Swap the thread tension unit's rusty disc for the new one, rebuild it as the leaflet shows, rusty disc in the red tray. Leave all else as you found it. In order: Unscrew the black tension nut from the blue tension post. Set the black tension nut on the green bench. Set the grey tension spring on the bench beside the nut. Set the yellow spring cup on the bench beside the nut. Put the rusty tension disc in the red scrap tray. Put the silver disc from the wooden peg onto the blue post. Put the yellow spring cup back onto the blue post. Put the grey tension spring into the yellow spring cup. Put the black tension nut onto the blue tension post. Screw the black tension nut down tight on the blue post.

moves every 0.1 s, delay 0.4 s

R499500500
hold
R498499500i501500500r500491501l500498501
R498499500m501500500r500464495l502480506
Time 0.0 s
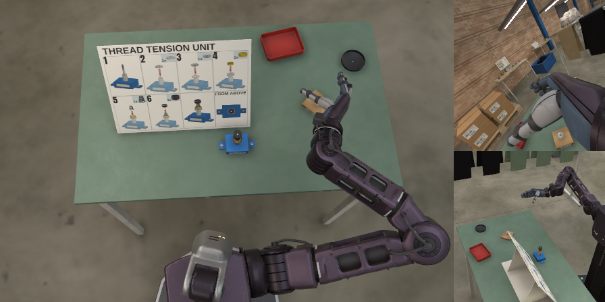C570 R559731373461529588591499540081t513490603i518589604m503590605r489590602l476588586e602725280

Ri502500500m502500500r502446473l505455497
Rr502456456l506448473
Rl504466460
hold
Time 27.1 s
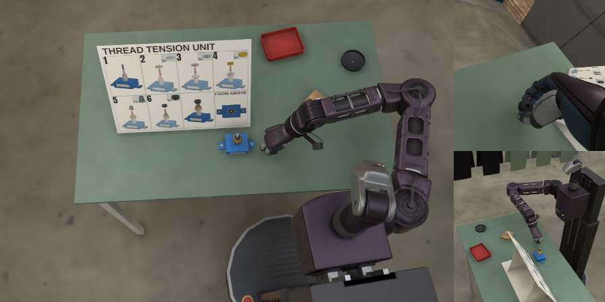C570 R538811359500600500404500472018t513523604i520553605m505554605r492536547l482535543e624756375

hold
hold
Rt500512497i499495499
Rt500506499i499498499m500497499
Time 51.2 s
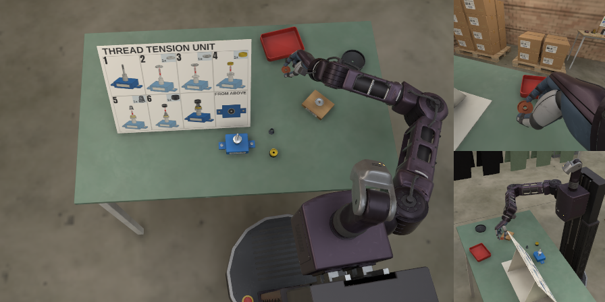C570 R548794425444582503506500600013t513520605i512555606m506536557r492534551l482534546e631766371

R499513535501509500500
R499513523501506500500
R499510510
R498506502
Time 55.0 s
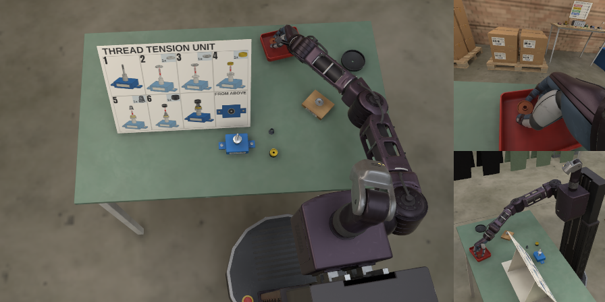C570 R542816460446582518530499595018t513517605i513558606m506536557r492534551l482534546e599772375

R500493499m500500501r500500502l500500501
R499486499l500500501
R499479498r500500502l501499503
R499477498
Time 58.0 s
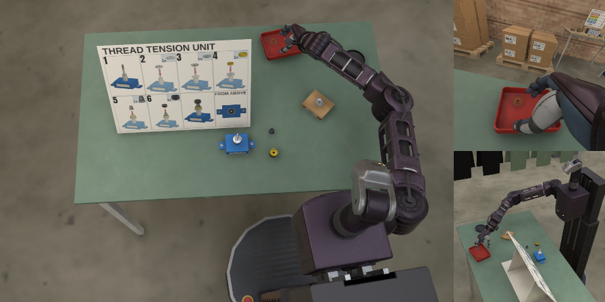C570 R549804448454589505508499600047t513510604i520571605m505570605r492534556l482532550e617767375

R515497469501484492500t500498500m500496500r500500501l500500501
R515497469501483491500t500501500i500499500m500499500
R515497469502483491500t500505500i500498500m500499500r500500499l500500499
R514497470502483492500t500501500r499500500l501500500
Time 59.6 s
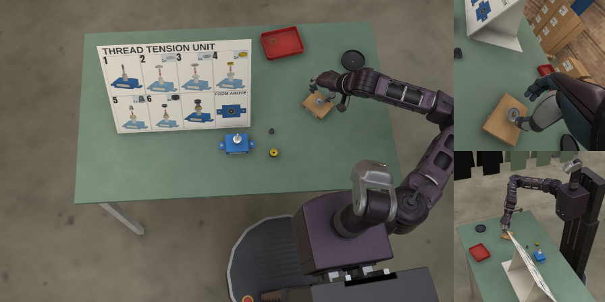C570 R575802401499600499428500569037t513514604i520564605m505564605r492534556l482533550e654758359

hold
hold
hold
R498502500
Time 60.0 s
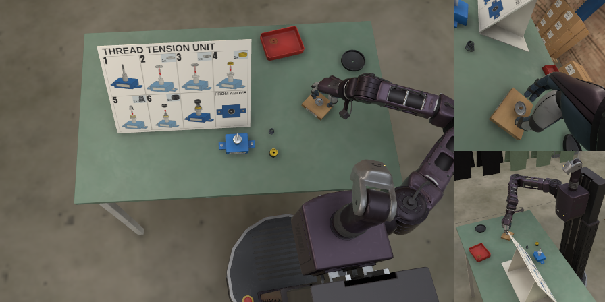C570 R576805399500600501425500566037t513514604i520564605m505564605r492534556l482533550e656758358

R497504502
R497507503
R497510503
R497511502
R498511501
R499509500
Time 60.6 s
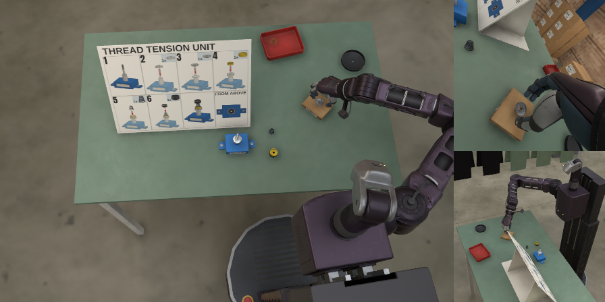C570 R576806399500600501425500566037t513514604i520564605m505564605r492534556l482533550e655759358

R499505499
R499502499
hold
hold
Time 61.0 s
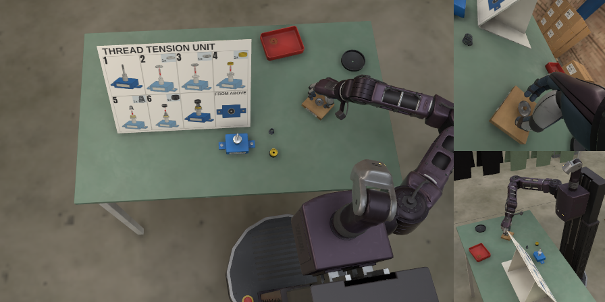C570 R575811400500600501425500566037t513514604i520564605m505564605r492534556l482533550e654761359

hold
Rt500505500i500495500m500495500
hold
Rt500505500i500495500m500495500
Rt500504500i500495500m500495500
Rt500504500i500495500m500495500
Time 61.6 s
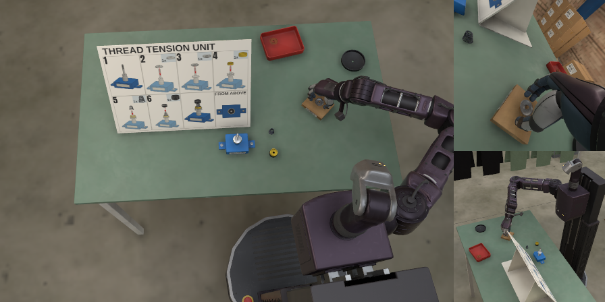C570 R575812400500600501425500566037t513514604i520564605m505564605r492534556l482533550e654762359

Rt500504500i500494500m500495500
Rt500499500i500494500m500501500
Rt500502499i500499499m500499499
Rt500507499i499498499m500497499r500500498l500500498
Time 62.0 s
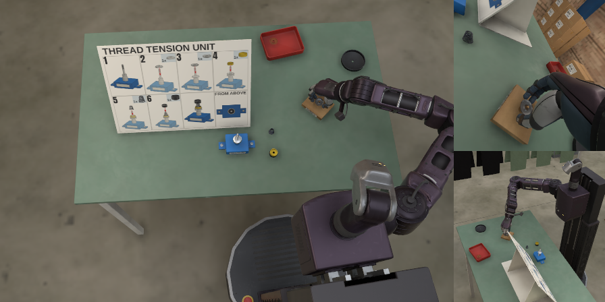C570 R575812400500600501425500566025t513520604i520557605m505558605r492534556l482533550e654762359

Rt501507499i499500499m500497499
R499498499m500498500r500500497
R499496499t500504499i500498499l500500498
R499492499r500500498
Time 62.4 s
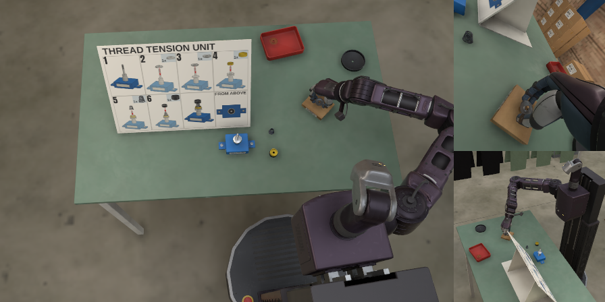C570 R575812400500600501425500566023t513519604i520554605m505556605r492534556l482533550e654762359

R498486499500499500500r500501498l500501498
R493481496500497500500
R484479492500493500500
R473479486500489500500
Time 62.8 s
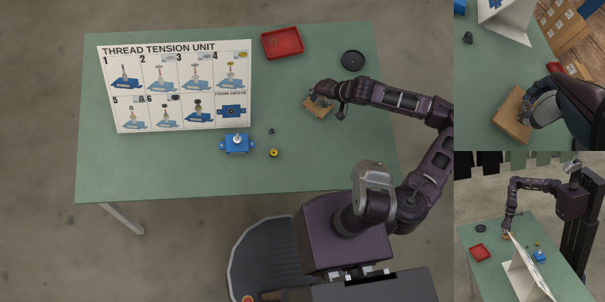C570 R575811400500600501425500566022t513521604i520555605m505556605r492534553l482533547e654761359

R464480481500484500500e480489516
R458481478500481500500
R456482476500481499500
R455482476500481500500
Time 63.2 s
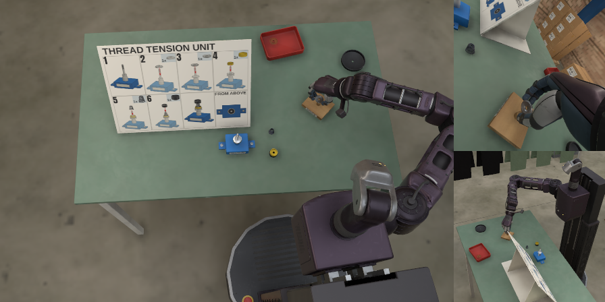C570 R571803398500600501420500561022t513520604i520555605m505556605r492535551l482534546e651758361

R455483476500480500500
R455487476500480500500
R454491476500480500500
R454495475499481500500e458496513
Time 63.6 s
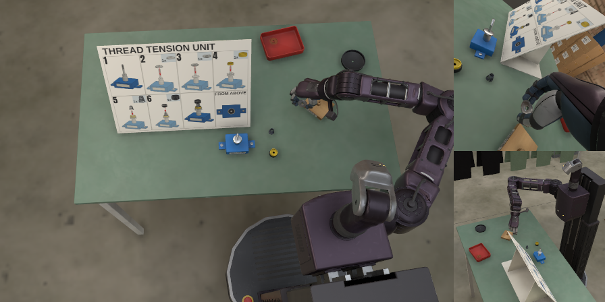C570 R554795389501600501408500538022t513520604i520555605m505556605r492535551l482534546e639754369

R453497475499480500500
R453498475500480500500t501505499i500499500m500497498
R454498475500481500500
R460501478500483501500
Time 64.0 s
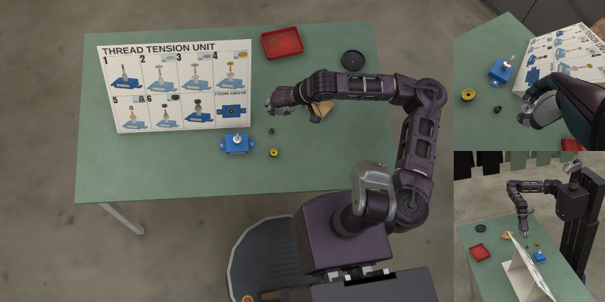C570 R535791379500600501401500510022t513520604i520555605m505556605r492535551l482534546e622752376

R469505483500487501500t501506499i499498500m500497499
R480508489500492500500t500506499i499497500r500500499
R490509495l501500499
R497506498
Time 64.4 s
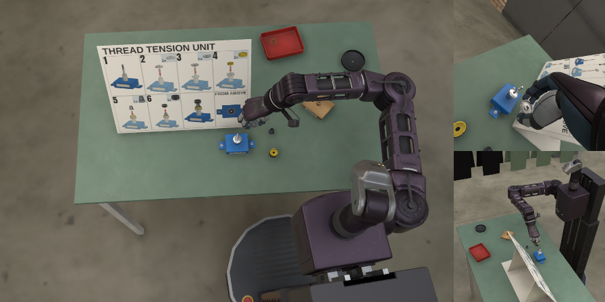C570 R516790369501600500402501482022t513521604i520555605m505556605r492535551l482534546e603753378

R500503499
R500501499501500501500
hold
R500500499500500500500
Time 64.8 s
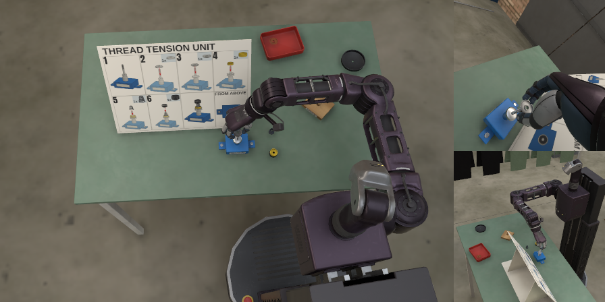C570 R509793366501600500404501472022t513521604i520555606m505556605r492535550l482534546e597755377

hold
hold
R500500499
R500501498
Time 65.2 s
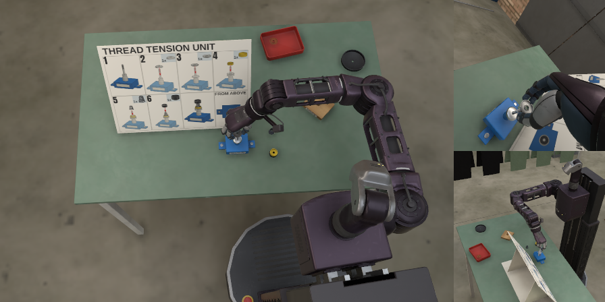C570 R509794366500600501404500472022t513521604i520555606m505556605r492535550l482534545e597756377

hold
hold
hold
hold
R499501499
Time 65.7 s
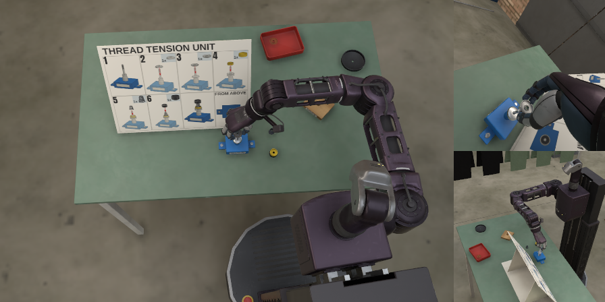C570 R510794365500600500404500472022t513521604i520555606m505556605r492535550l482534545e597756377

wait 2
R500502499
R500503499
R500506499
R500509499
R499513499
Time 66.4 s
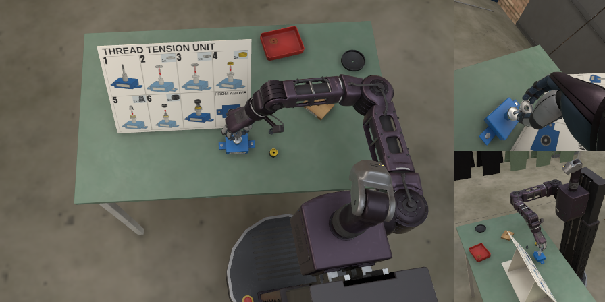C570 R509794365500600500404500472022t513521604i520555606m505556605r492535550l482534545e597756377

R499515499
R499516499e499507499
R500513499e500505499
R500509499e502502500
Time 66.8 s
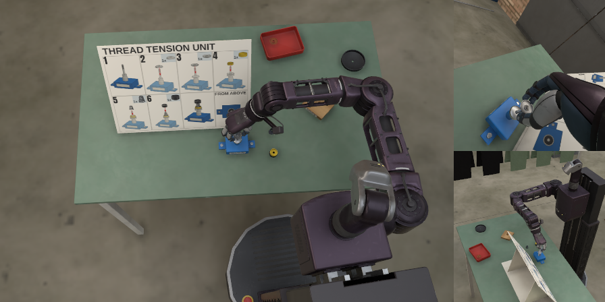C570 R510797365500600500404500472022t513521604i520555606m505556605r492535550l482534545e597759377

R500505499e500502500
hold
R499501499
hold
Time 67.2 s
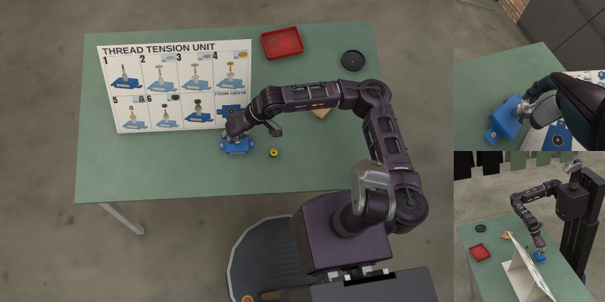C570 R510803365500600500404500472022t513521604i520555606m505556605r492535550l482534545e597761377

hold
hold
Rt499505499i500498499
hold
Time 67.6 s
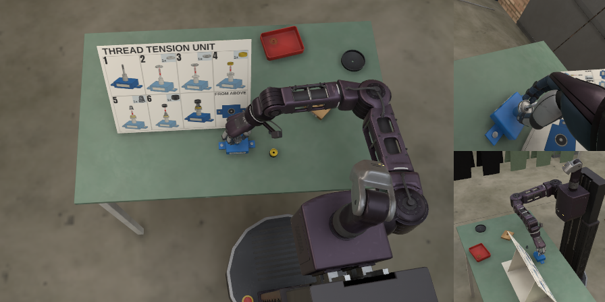C570 R510804366500600501404500472022t513521604i520554606m505556605r492535550l482534545e597761377

Rt500502500i500499500m500499500
Rt500499500i500501500m500501500
Rt500497500i500503500m500503500
Rt500495500i500505500m500505500
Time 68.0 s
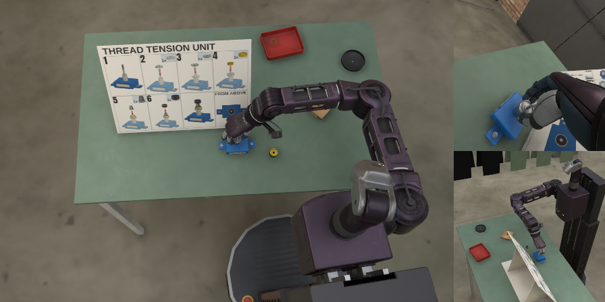C570 R509804365500600501404500472021t513521604i520554605m505556605r492535550l482534545e597761377

R500500499t500493500i500510500m500508500r500500502l500500501
Rt500496500i500508500m500505500r500499504l500499503
Ri500505500
Ri500501500l500499503
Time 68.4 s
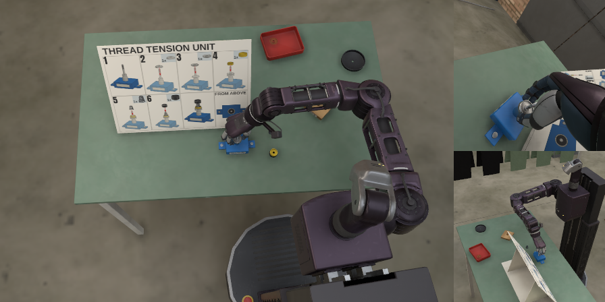C570 R509804365500600501404500472026t513519604i520556605m505558605r492535550l482534545e597761377

R499495499r500500502
R499490499m500501501
R501479499l500500501
R503469498t500503500i500497500m500498500
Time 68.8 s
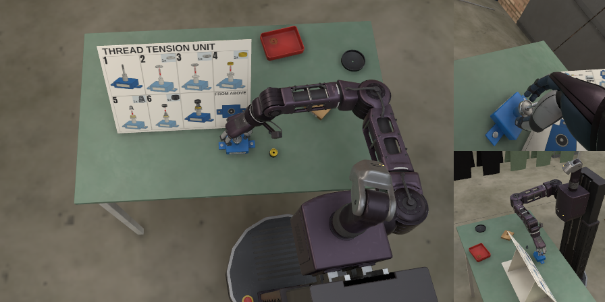C570 R510804365500600500404500472037t513514604i520565605m505564605r492534554l482533548e597761377

R512466496t500505500i500498500
R522469493t500502500i500498500
R535480490t500504500i500498500m500498500
R544494488t500499500i500499500m500499500
